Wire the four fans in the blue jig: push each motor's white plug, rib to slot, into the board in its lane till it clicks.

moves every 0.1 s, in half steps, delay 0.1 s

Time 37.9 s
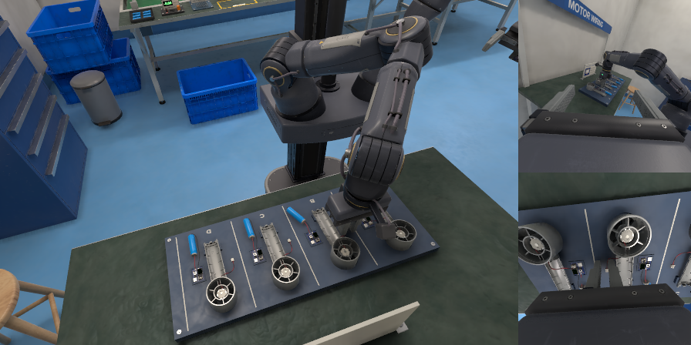C546 R537641338498600508404500471013e569568404 L633582405424507435435479573110e640522485

hold
R498496502500500500500
hold
hold
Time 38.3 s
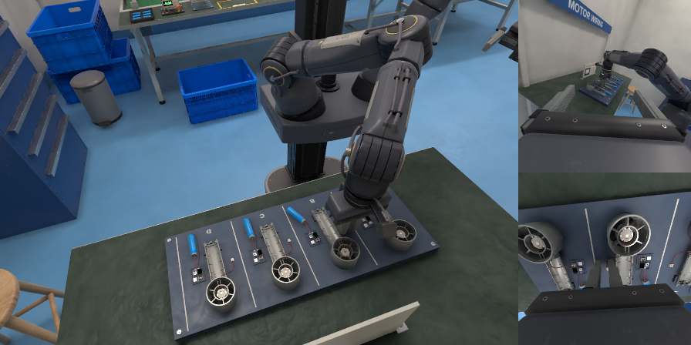C546 R537641338498600508404500471013e569568404 L633582405424507435435479573110e640522485

R498500500
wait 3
R498498502500500500497
hold
R496500502500494500500
R492500501500482500500e502504500
R492500501500482500500
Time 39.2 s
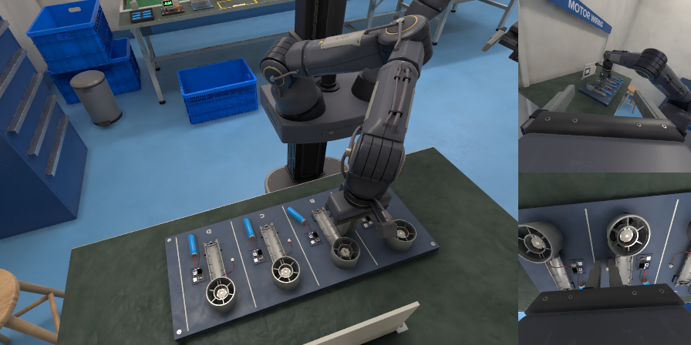C546 R536641338497600508405500469013e569568404 L633582405424507435435479573110e640522485

R494502502500490500500
hold
hold
hold
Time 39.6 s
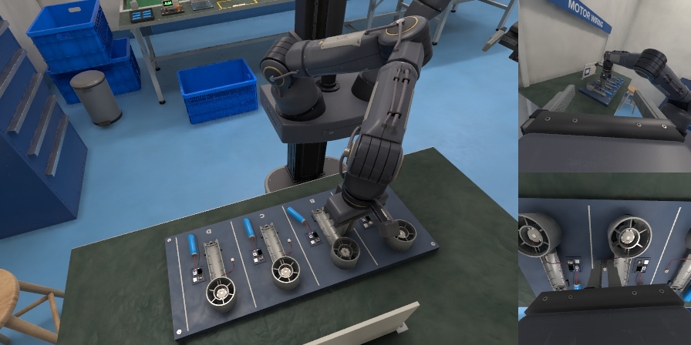C546 R535641338496600508408500461010e569569404 L633582405424507435435479573110e640522485

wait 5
R500500502500502500500
R500502502
R498504502500502500500
R498504502
R498502502
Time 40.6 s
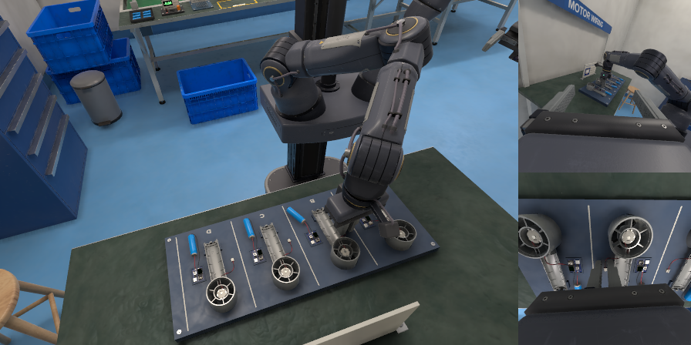C546 R536642339496600508407500462010e570569404 L633582405424507435435479573110e640522485

hold
R498500502500500500497
hold
hold
hold
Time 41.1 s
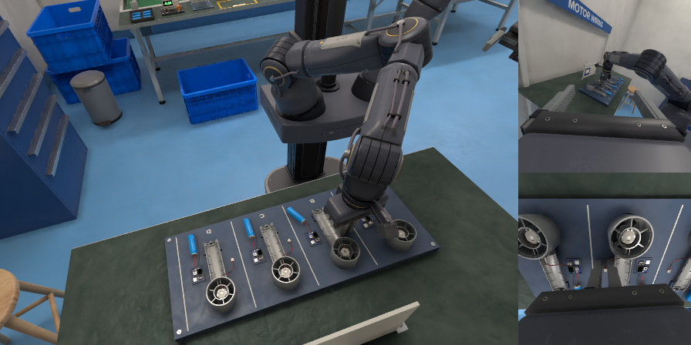C546 R536642339496600508407500462006e570569404 L633582405424507435435479573110e640522485

R498500502500500500497
hold
hold
R498500502500500498508
hold
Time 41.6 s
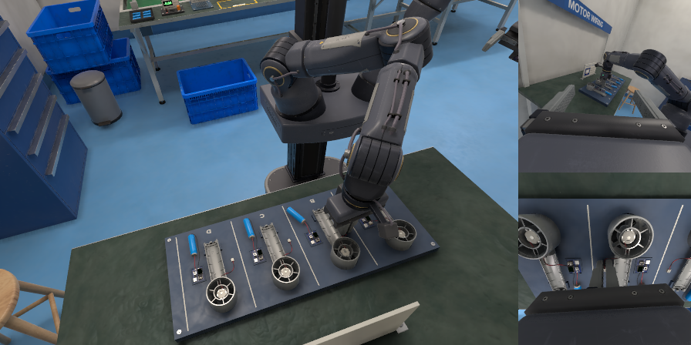C546 R536642339496600508407500462005e570569404 L633582405424507435435479573110e640522485

hold
hold
hold
hold
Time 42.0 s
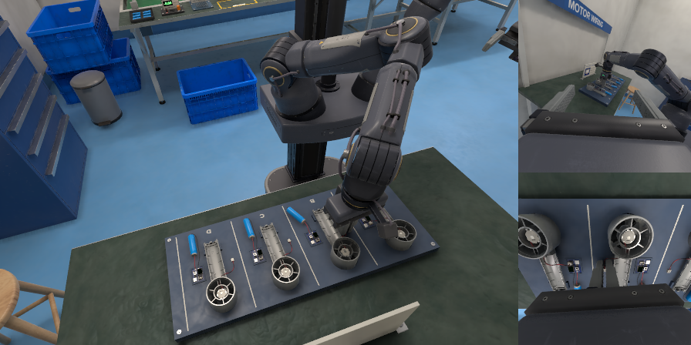C546 R536642339497600508407500462005e569569404 L633582405424507435435479573110e640522485

hold
R498492502494510498509
R496486502486518495500
R498484506477514492500
R497486508471504492500e519478544
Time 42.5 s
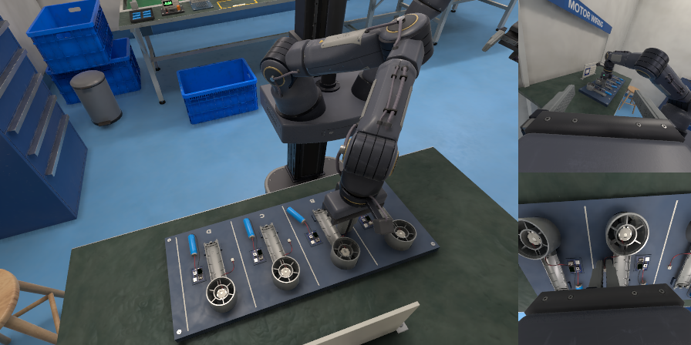C546 R535641339499600503405500469006e570567406 L633582405424507435435479573110e640522485

R492488505467500489500e517478541
R486490503463500489500
R484492501463500489500
R486494501465500489500
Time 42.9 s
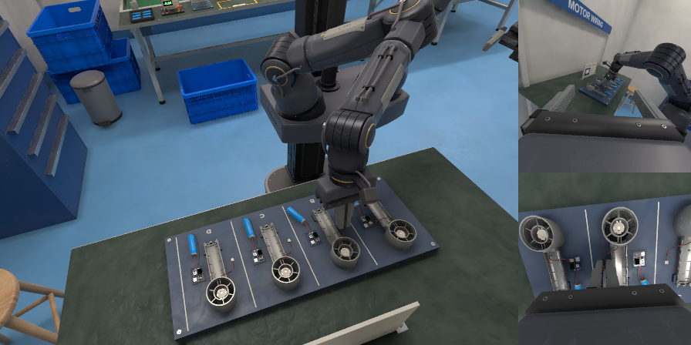C546 R534638340508596475404500471006e573559416 L633581406424507435435479573110e640522485

R484494503465500487500e494476520
R484494503465500487500e495482514
R482494501465500489500e494486506
R482496499467500489500e494496494 L498498502
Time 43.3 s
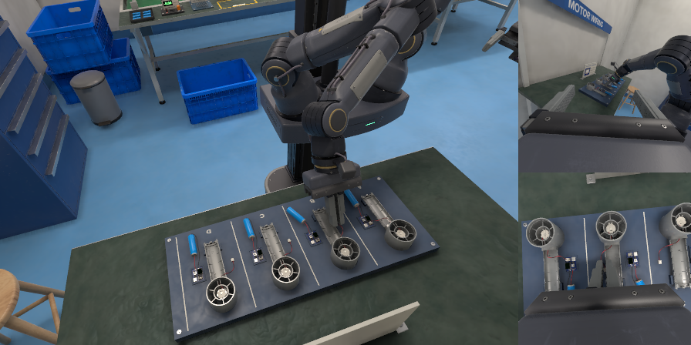C546 R531638340515587453404500471006e572555419 L633582405424507435435479573110e640522485

R480498498465500489500
R480498496465500489500
R473496484465500487500
R464496471467500489500
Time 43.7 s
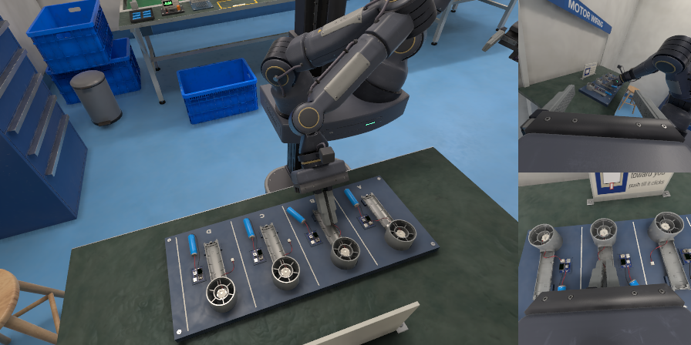C546 R527637339521568430404500471006e571558414 L633582406424507435435479573110e640522485

R465496463476500494500
R479496462
R490498469496500498500
R498500478
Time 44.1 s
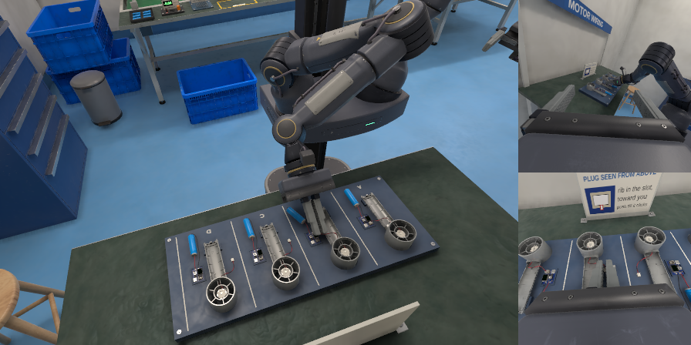C546 R521637332524557421404500471006e568562406 L633582405424507435435479573110e640522485

R499502488498500500500
R500502494498500500500
hold
hold
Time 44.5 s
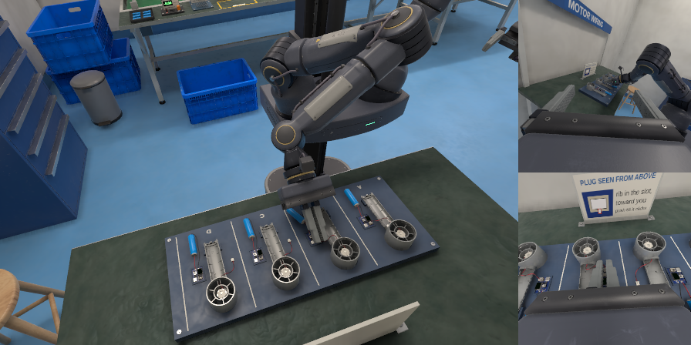C546 R521637329524556421404500471006e567564404 L633582406424507435435479573110e640522485

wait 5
R498504500
R498510500
R498508502498500498500
R498502504
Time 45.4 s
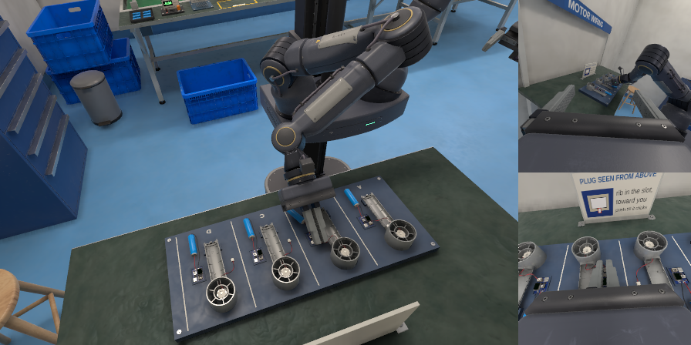C546 R521638329524556420404500471006e567565403 L633582406424507435435479573110e640522485

R498500506500500500500
R498500506504500502500
R498498506510500503500
R498498506516500503500
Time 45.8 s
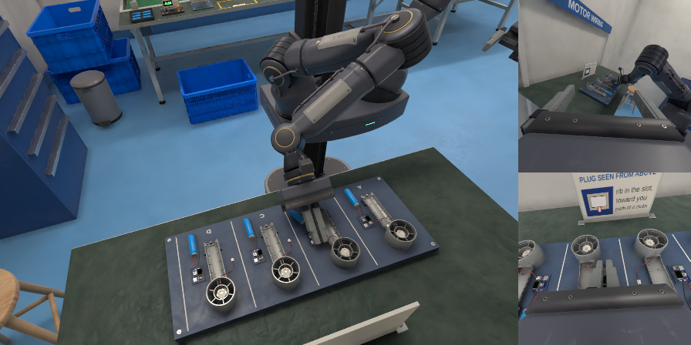C546 R521639329524557421404500471006e567564404 L633582405424507435435479573110e640522485

R498500506522500506500
R498500504523500508500
R500498500523500508500
R500496498520500506500
